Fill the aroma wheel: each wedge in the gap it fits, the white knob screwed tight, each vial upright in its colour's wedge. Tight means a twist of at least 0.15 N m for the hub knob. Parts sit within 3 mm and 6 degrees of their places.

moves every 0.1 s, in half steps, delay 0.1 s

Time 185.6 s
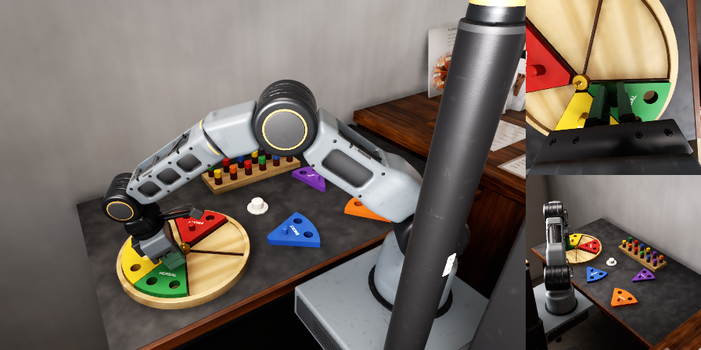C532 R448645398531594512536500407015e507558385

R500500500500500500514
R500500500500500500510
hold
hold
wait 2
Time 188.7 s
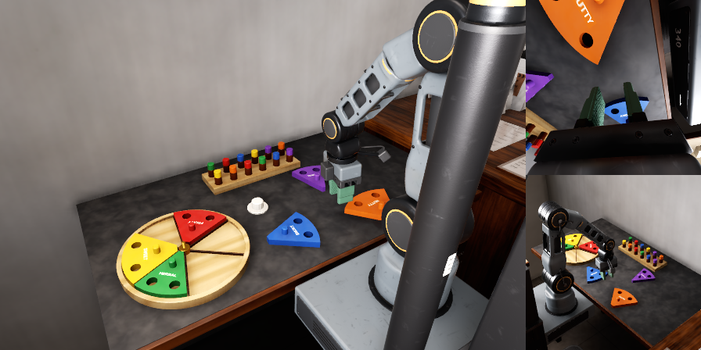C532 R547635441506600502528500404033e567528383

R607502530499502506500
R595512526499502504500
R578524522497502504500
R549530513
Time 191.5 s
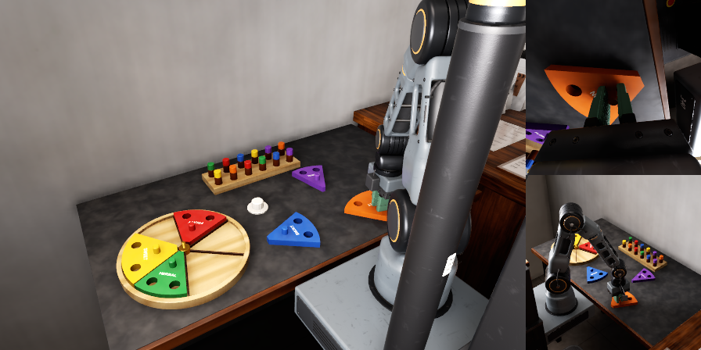C532 R573650449499600501527501404015e570531400

R469442491500474500500
R445428488500456500500
R424438483500440502500
R410460479500428502500
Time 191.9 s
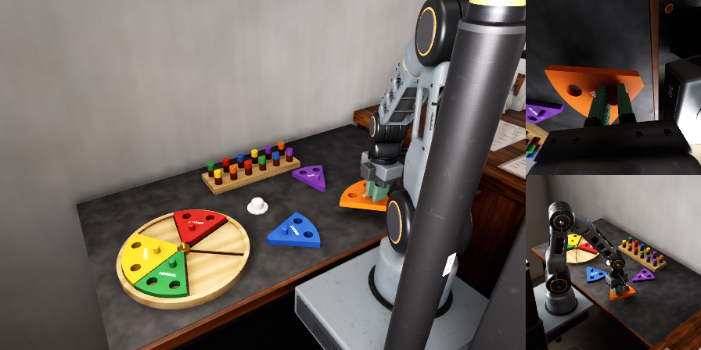C532 R567639447499600501544501410015e568529387

R405482476500422502500
R403494473499422504500
R405500474499422504500
R405500472499420504500
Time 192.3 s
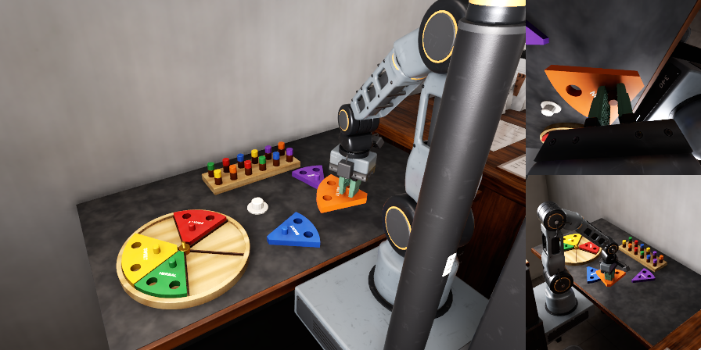C532 R547633442498600501585502447015e568528381

R405500470499420504500
R405500470499422504500
R406500468497422504500
R406500464497420504500
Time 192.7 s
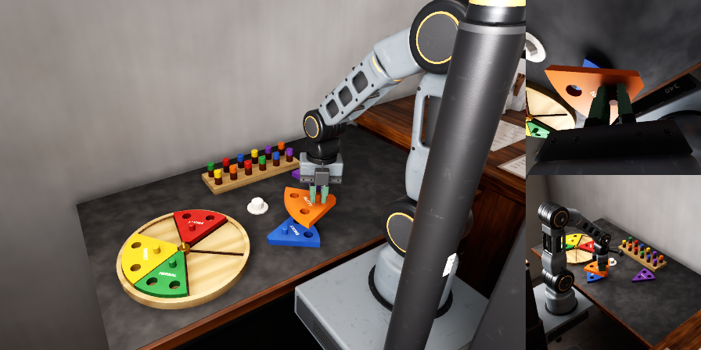C532 R527633435497600499600503502015e565528383

R407500462497420504500
R409500460498422502500
R409502458498422502500
R409502456498420502500
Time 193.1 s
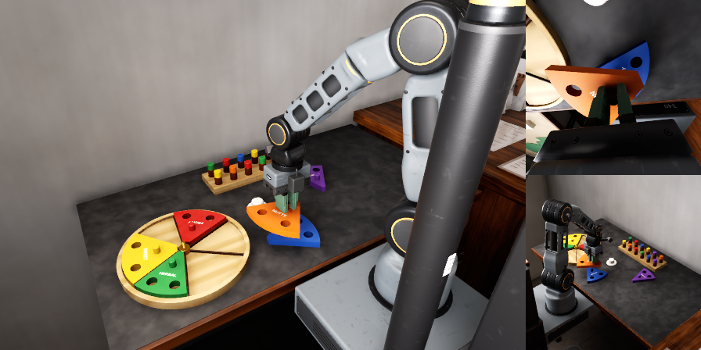C532 R507633427498600496582504557015e558529387

R412500454496420501500
R412500454496422501500
R414500453498422502500
R414500451498422502500
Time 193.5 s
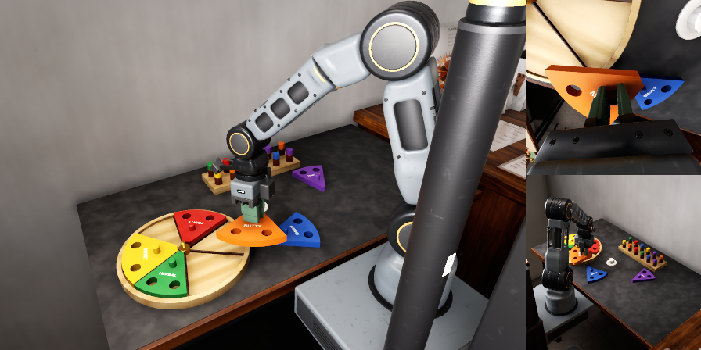C532 R488633417501600494536506593015e547532390

R414502451496422501500
R416506451496424501500
R426518457498432500500
R441528463498446500500
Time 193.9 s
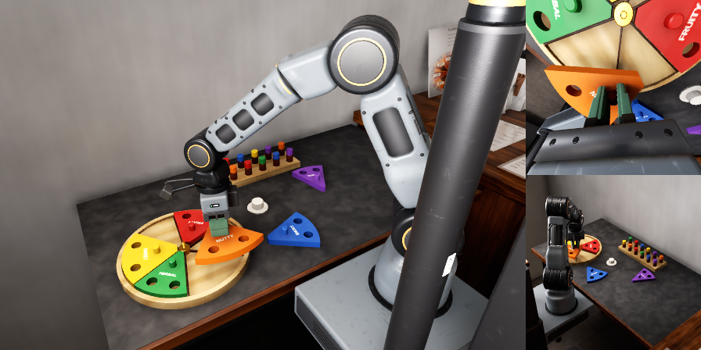C532 R470634407504600493480508598015e535537389

R465532477498466500500
R485528490500484502500
R496516497
hold
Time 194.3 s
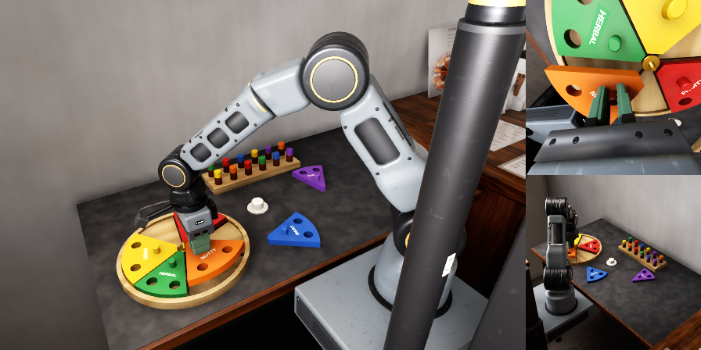C532 R461640401506600494453508588015e526541389

hold
hold
hold
R500508500500498498500
R498516500
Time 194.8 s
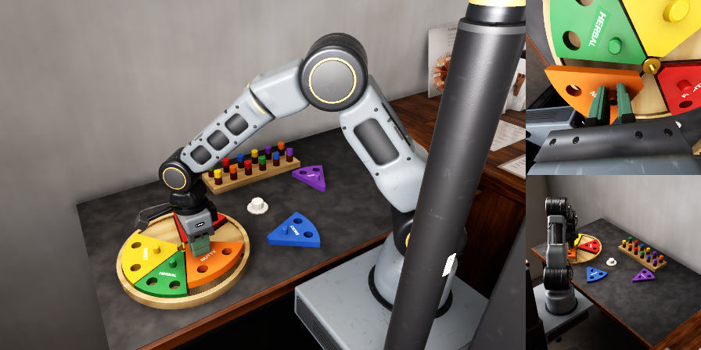C532 R461641401506600494453508588015e525542389

R498520500
R500516502
R500512502
R498508502
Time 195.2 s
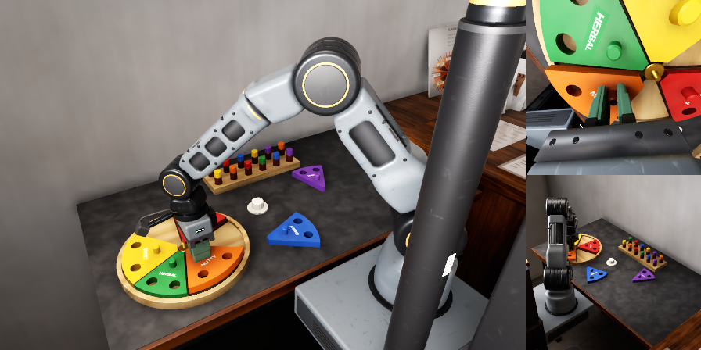C532 R461645401507600495452508588015e523543389

R497504504
R497500504
R498500502502500502500
R500504500505500507500
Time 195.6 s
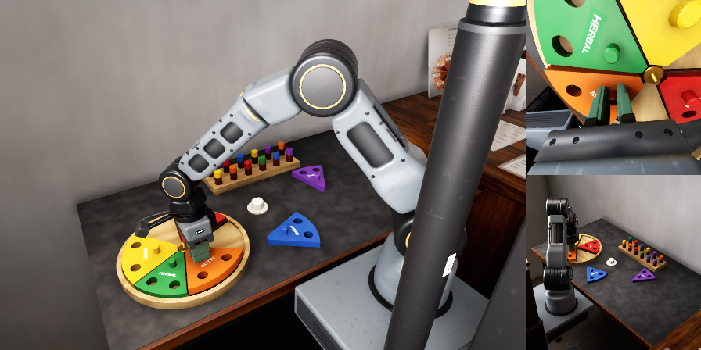C532 R460646402507600495452508588015e522544389

R502504498507500507500
R502504498507500507500
hold
hold
